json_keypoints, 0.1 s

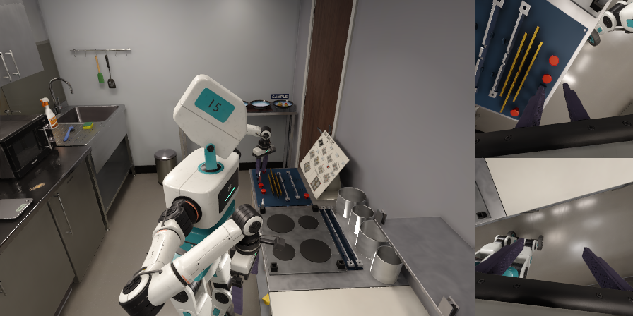R 330 -330 310, 0 0 -100, 0 -100 0, 128. L 102 602 144, -10 5 -99, -49 -87 1, 40. Base. Camera 506 -867 1046, -31 82 -47, 94 35 -1
{"right": {"points": [329.5, -330.4, 430.5, 329.5, -256.1, 310.6, 329.5, -404.1, 310.3]}, "left": {"points": [114.2, 596.5, 262.9, 87.6, 576.2, 143.8, 117.1, 628.4, 143.4]}, "base": [0.0, 0.0, 0.000]}

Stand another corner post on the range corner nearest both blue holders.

{"right": {"points": [329.3, -330.2, 430.5, 329.5, -256.0, 310.6, 329.4, -404.0, 310.4]}, "left": {"points": [93.5, 641.2, 263.2, 66.8, 623.6, 143.7, 103.6, 670.9, 143.5]}}
